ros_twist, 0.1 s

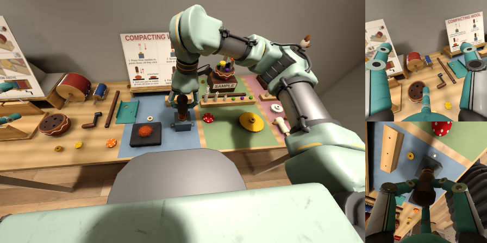R 421 -35 151, 5 6 -100, -100 5 -5, 30, tips 0 -24 145, 19 10 144, -21 11 144. L 384 480 271, 95 -24 -20, -16 -92 35, 142, tips 0 82 147, 71 -41 147, -71 -41 147. Base. Head -5 55. Camera 96 -4 495, 57 -5 -82, -9 -100 0

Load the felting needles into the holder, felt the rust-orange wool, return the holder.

right_twist: {linear: {x: 0.003, y: -0.001, z: -0.042}, angular: {x: 0.00, y: 0.00, z: 0.00}}
right_gripper: {position: 0.014}
right_thumb: {thumb_x: 0.000, thumb_y: 0.000, thumb_z: 0.000}
right_index: {index_x: 0.000, index_y: 0.000, index_z: 0.000}
right_middle: {middle_x: 0.000, middle_y: 0.000, middle_z: 0.000}
left_twist: {linear: {x: 0.000, y: 0.000, z: 0.000}, angular: {x: 0.00, y: 0.00, z: 0.00}}
left_gripper: {position: 0.142}
left_thumb: {thumb_x: 0.000, thumb_y: 0.000, thumb_z: 0.000}
left_index: {index_x: 0.000, index_y: 0.000, index_z: 0.000}
left_middle: {middle_x: 0.000, middle_y: 0.000, middle_z: 0.000}
cmd_vel: {linear: {x: 0.000, y: 0.000}, angular: {z: 0.00}}
head: {pan: 0.00, tilt: 0.00}
